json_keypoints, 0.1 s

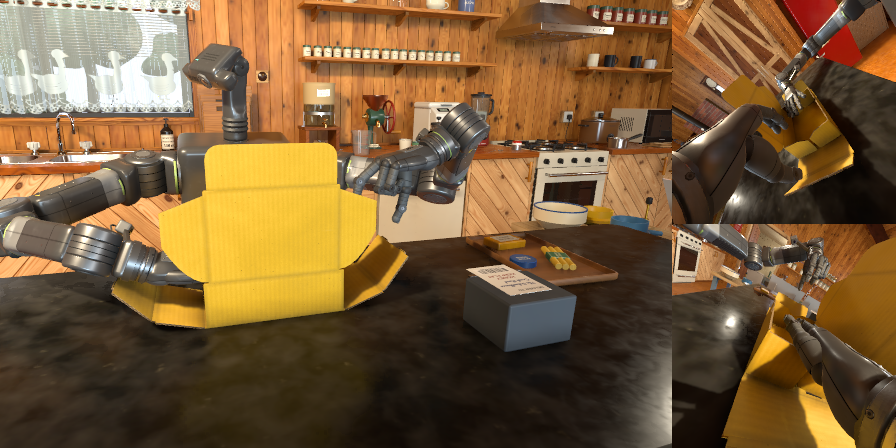R 498 -80 7, -14 48 -86, 13 88 47, 29, tips 55 104 74, 27 144 97, 4 153 102, -18 145 97, -40 122 86. L 518 206 157, 7 -36 -93, -1 93 -37, 66, tips 15 -4 125, 24 -85 125, 6 -86 125, -10 -41 66, -21 -39 59. Base. Camera 1272 -116 353, -92 29 -27, 30 95 1
{"right": {"points": [515.4, -138.2, 111.0, 495.2, -101.9, -4.2, 501.4, -58.9, 18.7], "thumb": [54.8, 104.2, 74.5], "index": [26.6, 143.6, 97.1], "middle": [4.3, 153.1, 102.2], "ring": [-17.6, 145.1, 97.5], "little": [-39.8, 122.4, 86.2]}, "left": {"points": [509.3, 250.1, 268.8, 517.3, 246.6, 141.5, 517.8, 166.2, 173.1], "thumb": [15.2, -4.3, 125.3], "index": [23.9, -85.3, 125.2], "middle": [6.4, -85.9, 125.1], "ring": [-9.7, -40.5, 65.7], "little": [-21.3, -39.3, 59.4]}, "base": [0.0, 0.0, 0.000]}

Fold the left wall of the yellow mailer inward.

{"right": {"points": [517.4, -138.8, 100.3, 493.5, -102.1, -14.2, 500.4, -59.0, 8.9], "thumb": [54.4, 104.3, 74.9], "index": [26.8, 143.6, 97.1], "middle": [4.4, 153.2, 102.0], "ring": [-17.5, 145.1, 97.5], "little": [-39.9, 123.1, 86.3]}, "left": {"points": [511.3, 302.2, 261.0, 511.5, 291.1, 136.5, 513.6, 226.2, 161.8], "thumb": [15.2, -11.3, 124.3], "index": [23.9, -72.3, 125.2], "middle": [6.4, -73.9, 125.1], "little": [-21.1, -39.3, 59.5]}, "base": [-0.1, -0.1, 0.000]}
